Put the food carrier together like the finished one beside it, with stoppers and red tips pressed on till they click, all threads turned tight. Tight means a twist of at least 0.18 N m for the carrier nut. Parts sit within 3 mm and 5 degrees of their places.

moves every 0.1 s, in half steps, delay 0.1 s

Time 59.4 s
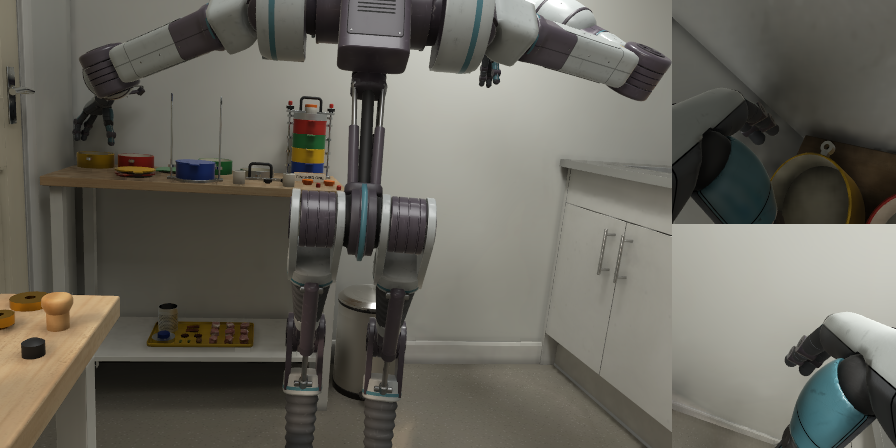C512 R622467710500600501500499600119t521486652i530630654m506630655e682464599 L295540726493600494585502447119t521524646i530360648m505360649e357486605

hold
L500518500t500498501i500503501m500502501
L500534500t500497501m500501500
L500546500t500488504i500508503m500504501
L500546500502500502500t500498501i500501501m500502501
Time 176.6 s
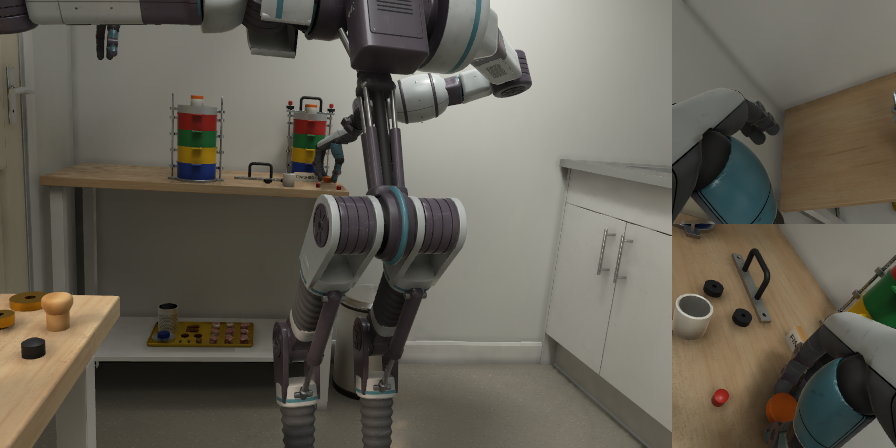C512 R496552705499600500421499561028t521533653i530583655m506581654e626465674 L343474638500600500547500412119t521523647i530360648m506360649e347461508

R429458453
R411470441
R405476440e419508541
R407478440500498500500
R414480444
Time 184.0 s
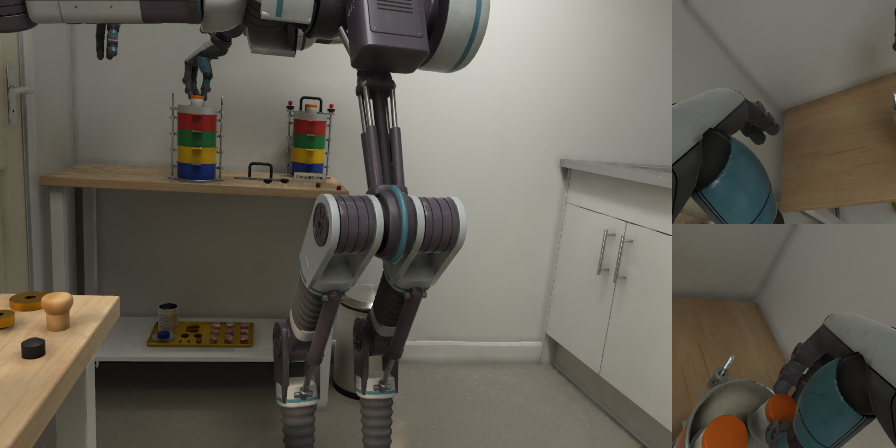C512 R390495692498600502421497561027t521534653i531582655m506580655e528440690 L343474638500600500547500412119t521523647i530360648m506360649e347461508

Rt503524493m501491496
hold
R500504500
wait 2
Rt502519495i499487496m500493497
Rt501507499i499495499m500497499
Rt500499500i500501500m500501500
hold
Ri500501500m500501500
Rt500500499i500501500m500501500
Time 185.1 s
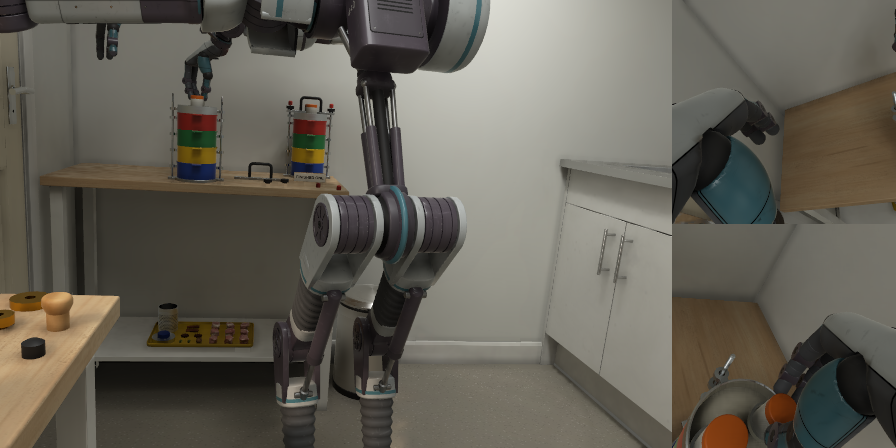C512 R390495692498600501421497561031t521531653i531584655m506582654e528441690 L343474638500600500547500412119t521523647i530360648m506360649e347461508

Rt500498500i500503500m500503500
Rt500494500i500506500m500508500
Rt500490500i500509500m501511500
Rt500493500i499506500m500508500
hold
hold
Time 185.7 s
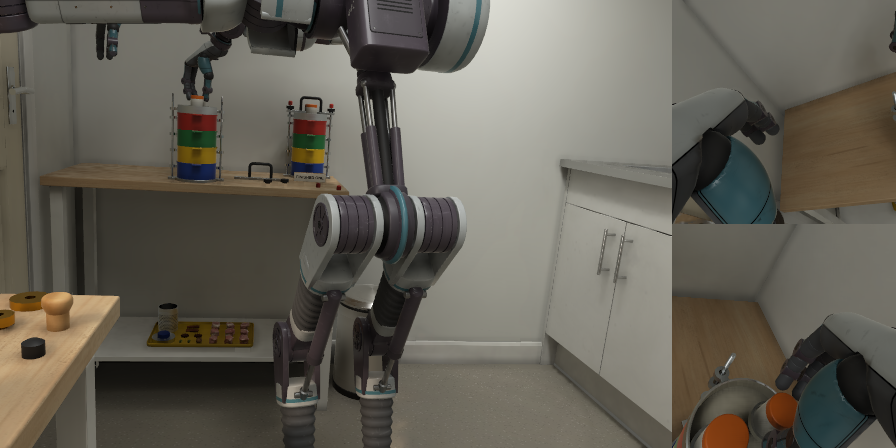C512 R390495692498600501421498561049t521523653i530593655m506593654e528441690 L343474638500600500547500412119t521523647i530360648m506360649e347461508

R500498500
R500478500t500501500
R502454500
R521434509500510500500
R545434516498522500500
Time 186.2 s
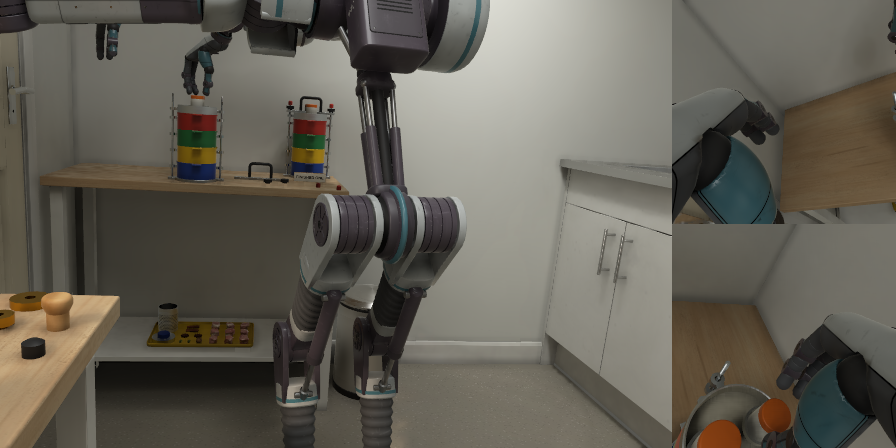C512 R392488692498600502422498563049t521523653i530593655m506593654e529436690 L343474638500600500547500412119t521523647i530360648m506360649e347461508

R564462525498530502500
R575502531498536500500
R575546533498536498500
R569568532498534498500
R564586527498532498500
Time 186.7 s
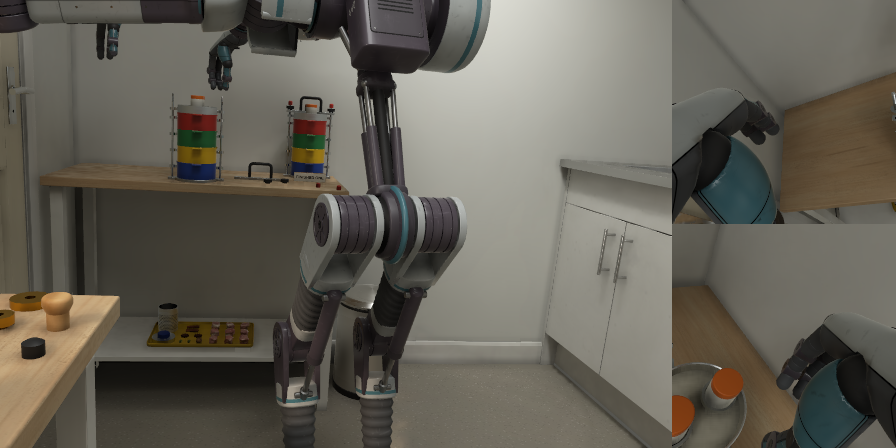C512 R408488699498600501442498581049t521523653i530593655m506593654e539434692 L343474638500600500547500412119t521523647i530360648m506360649e347461508

R562590524500530498500
R560592524500530498500
R560592524500528500500
R560590524498528500500
R558590523498528498500
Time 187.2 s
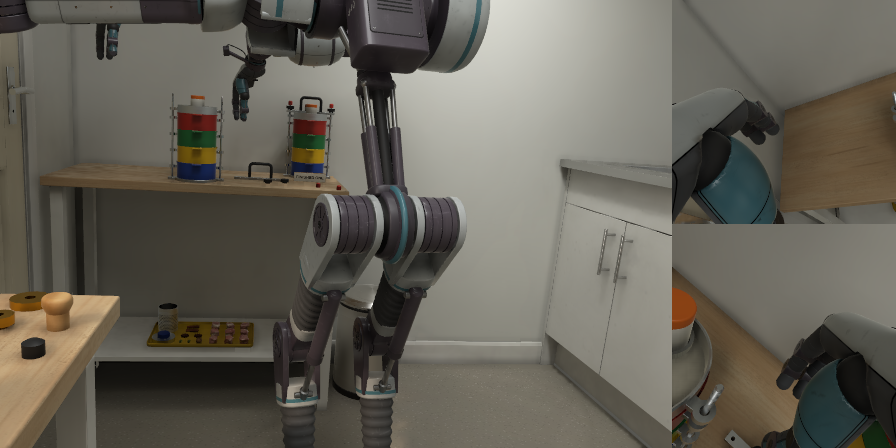C512 R424511705498600500466499594049t521523653i530593655m506593654e548445694 L343474638500600500547500412119t521523647i530360648m506360649e347461508

R558590523500530498500
R554588523500528498500
R543574518500520498500
R524556510500512498500
R511530505
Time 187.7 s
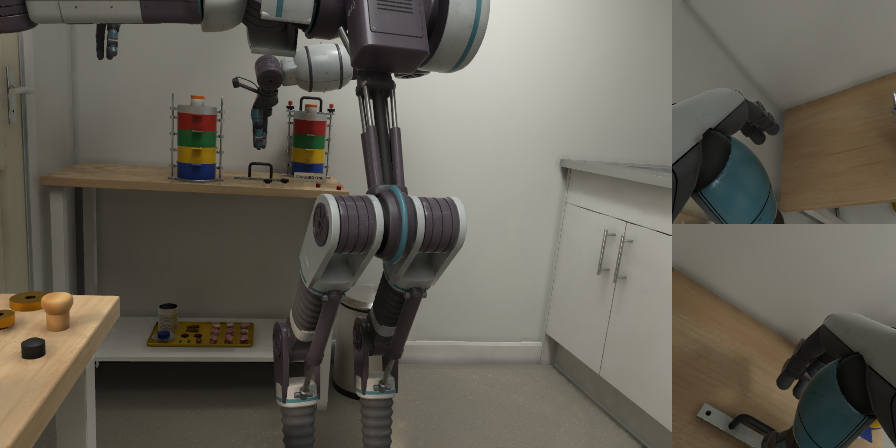C512 R437533711499600500488500599049t521523653i530593655m506593654e555458694 L343474638500600500547500412119t521523647i530360648m506360649e347461508

R502512500500502500500
hold
hold
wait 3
R500498500
hold
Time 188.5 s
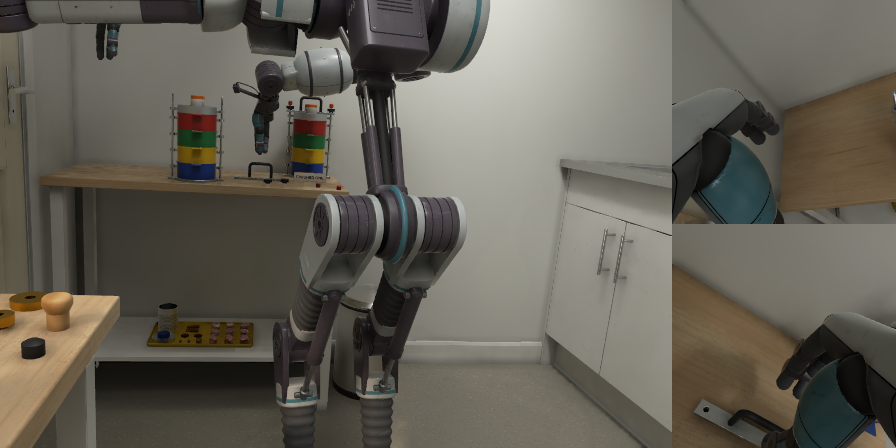C512 R438535711499600500489500599049t521523653i530593655m506593654e555459694 L343474638500600500547500412119t521523647i530360648m506360649e347461508

hold
hold
R502516500t500503500i500495500m500497500
R502532502t500505500i500494500m500495500
R502544502i500494500
R500542500t500504500i500494500m500495500
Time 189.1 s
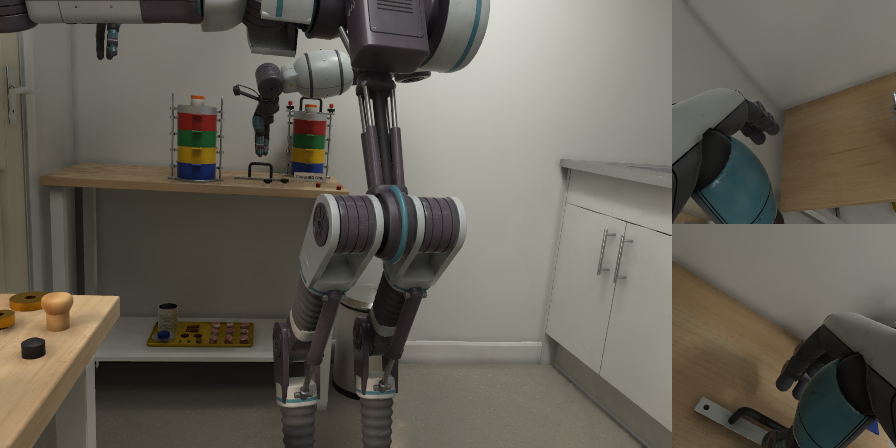C512 R438539711499600500489500599041t521527653i530588655m506589654e555461694 L343474638500600500547500412119t521523647i530360648m506360649e347461508

R502540500500500498500t500504500m500495500
R502534500t500504500
R502520500t500501500i500498499m501500500
R500508500t500505499i500496499m500498500
Rt500501500i500501500m500499500
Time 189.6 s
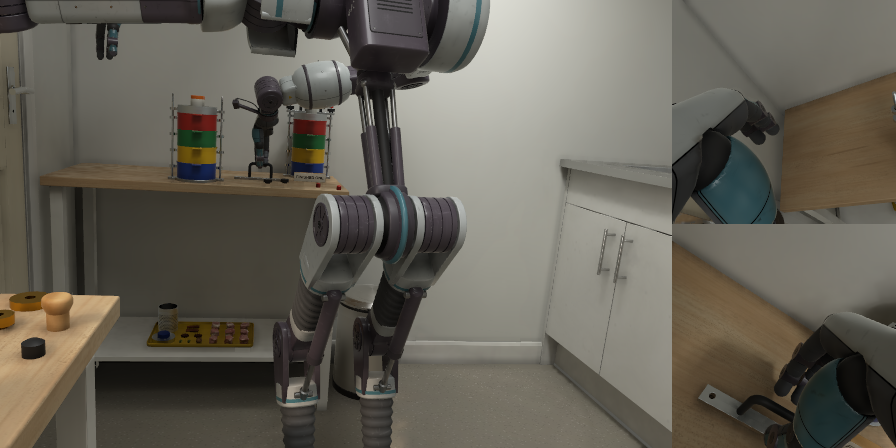C512 R438547711500600500489500599032t522531653i530583655m506584654e554465693 L343474638500600500547500412119t521523647i530360648m506360649e347461508

Rt500502500i500499500m500499500
Rt500500501m500499500
Rt500503500i500495500m500495500
Rt500505500
Rt500506500i500496500m500495500
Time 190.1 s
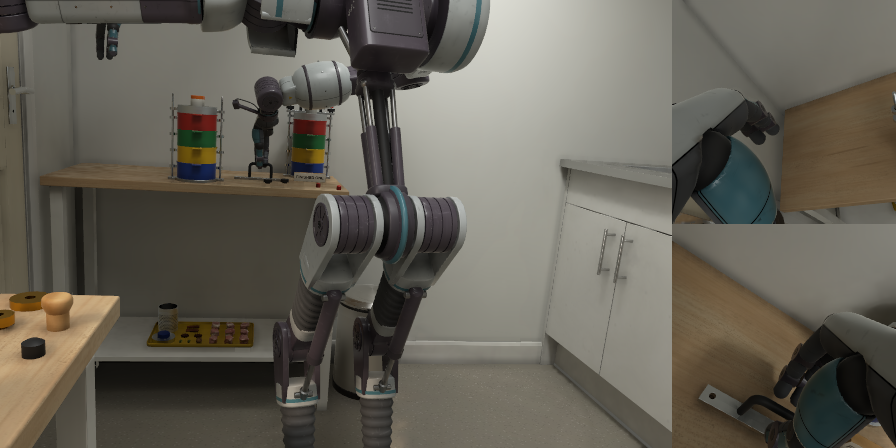C512 R438547711500600500489500599023t522535653i530578655m506580654e554465693 L343474638500600500547500412119t521523647i530360648m506360649e347461508

Ri500495500m500495500
Rt500504500i500495500m500495500
Rt500505500i500495500m500495500
Rt500505500i500495500m500495500
Rt500505500i500495500m500495500
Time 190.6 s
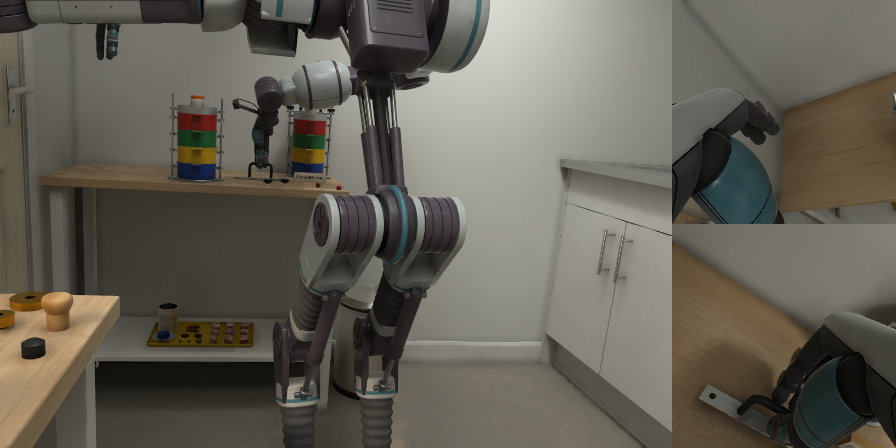C512 R438547711500600500489500599011t522541653i530572655m506573654e554465693 L343474638500600500547500412119t521523647i530360648m506360649e347461508

Rt500505500i500495500m500495500
Rt500501500i500499500m500499500
Rt500509497i500496498m500498499
Rt501516494i500491496m500497497
Rt502521493i500488495m500494497
